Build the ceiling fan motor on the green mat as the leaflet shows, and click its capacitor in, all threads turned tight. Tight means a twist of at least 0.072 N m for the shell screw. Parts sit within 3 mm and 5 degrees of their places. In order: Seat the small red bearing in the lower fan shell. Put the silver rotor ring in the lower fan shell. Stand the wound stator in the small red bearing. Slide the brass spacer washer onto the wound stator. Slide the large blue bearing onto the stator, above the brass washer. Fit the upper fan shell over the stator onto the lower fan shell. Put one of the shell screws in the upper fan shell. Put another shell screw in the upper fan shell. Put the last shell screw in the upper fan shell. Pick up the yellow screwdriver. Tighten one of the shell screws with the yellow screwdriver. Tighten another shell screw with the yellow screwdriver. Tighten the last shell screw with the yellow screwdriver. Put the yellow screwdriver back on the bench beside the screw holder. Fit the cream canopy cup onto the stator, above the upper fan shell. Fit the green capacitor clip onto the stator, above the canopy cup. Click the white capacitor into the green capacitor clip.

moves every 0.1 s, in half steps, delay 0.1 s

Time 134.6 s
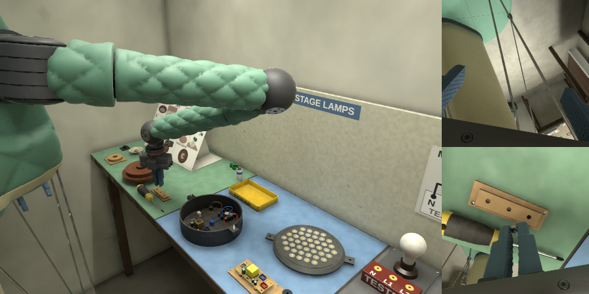C524 R433650513500600500597500475008e530545449 L313669509549574454586450510110e198612446

R431470560500468500500
R427488562500464500500
R429504560500464500500
R441518550500470500500
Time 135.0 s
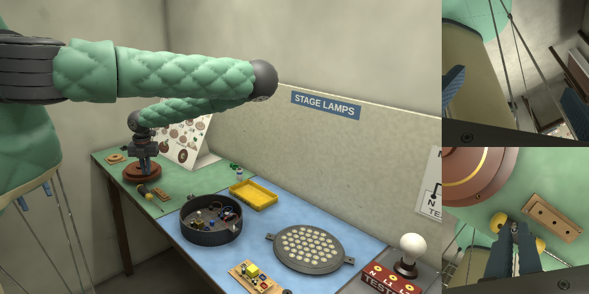C524 R418646526500600499600500500008e522543469 L313669510549574454586450510110e198612446

R453524538500476500500
R475522520
R493514505502496502500
R502506498
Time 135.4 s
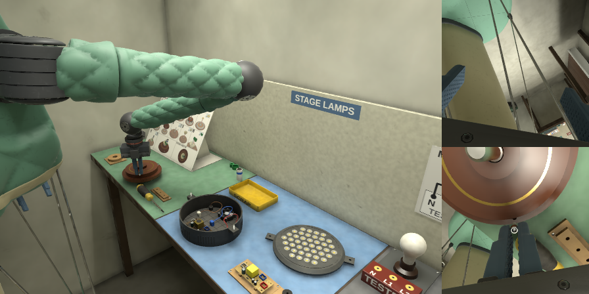C524 R410651533501600499599500513008e514546483 L313669510549574454586450510110e198612446

hold
hold
R500498498
hold
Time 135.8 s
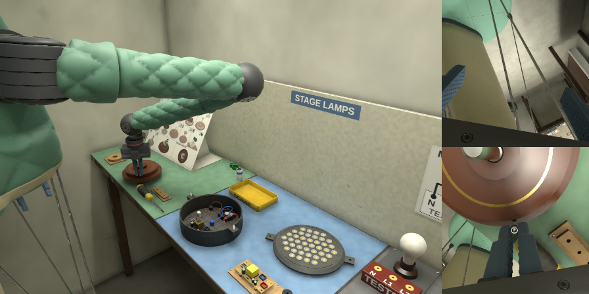C524 R410652533500600500599500514008e514547482 L313669509549574454586450510110e198612446

hold
hold
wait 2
R500500498
R500502498
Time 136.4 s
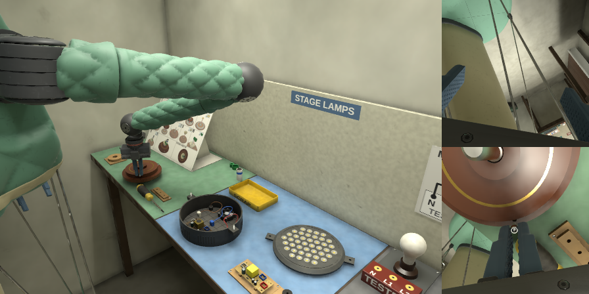C524 R410652533500600500599500514008e514547482 L313669509549574454586450510110e198612446

R502504498
R502508498
R502510498500500502500
R501512496
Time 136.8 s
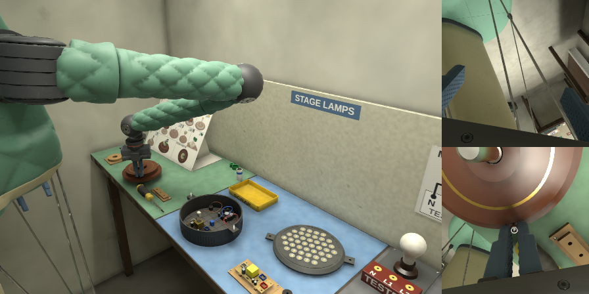C524 R410653533500600500599500514008e514548482 L313669510549574454586450510110e198612446

R501514496
R499514496
R500510498
R500506498
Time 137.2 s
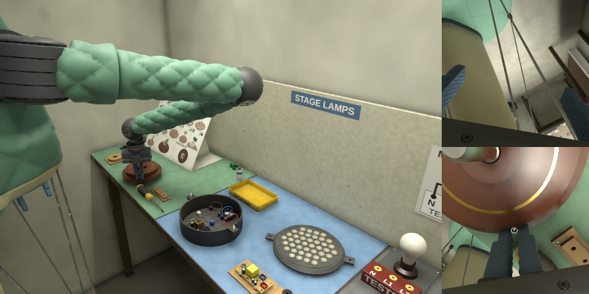C524 R410657533499600500599501514008e514550482 L313669509549574454586450510110e198612446

hold
hold
R502500498500500500508
hold
hold
